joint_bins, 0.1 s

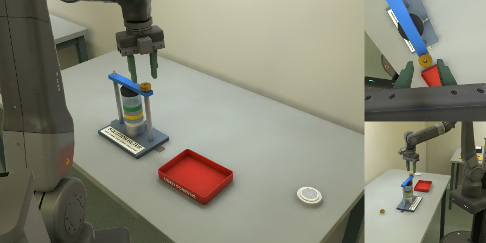R joints 18 22 85 0 73 146, 465 -204 226, 0 0 -100, 27 -96 0, 44. Torso joints 457. Camera -444 -193 668, 83 -10 -55, -14 -99 -4

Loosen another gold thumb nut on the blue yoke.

128 130 130 128 124 121 102 128
